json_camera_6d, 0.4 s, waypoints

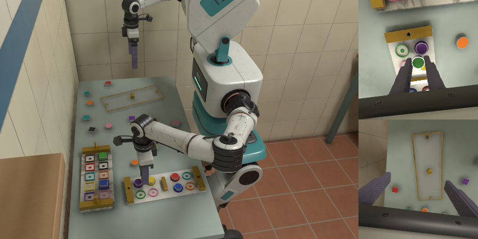R -223 -295 1597, -5 76 64, 23 64 -74, 128. L -129 215 1227, -4 75 66, -24 -65 73, 29. Base. Camera 1014, 5 -76 -64
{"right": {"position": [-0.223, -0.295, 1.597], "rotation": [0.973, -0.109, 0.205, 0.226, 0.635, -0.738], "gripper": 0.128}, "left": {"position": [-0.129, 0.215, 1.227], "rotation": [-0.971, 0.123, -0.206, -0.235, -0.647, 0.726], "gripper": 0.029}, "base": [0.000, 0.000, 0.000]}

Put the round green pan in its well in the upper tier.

{"right": {"position": [-0.223, -0.295, 1.597], "rotation": [0.973, -0.109, 0.204, 0.226, 0.636, -0.738], "gripper": 0.128}, "left": {"position": [-0.142, 0.251, 1.201], "rotation": [-0.969, 0.121, -0.216, -0.243, -0.631, 0.737], "gripper": 0.021}, "base": [-0.001, 0.000, 0.000]}
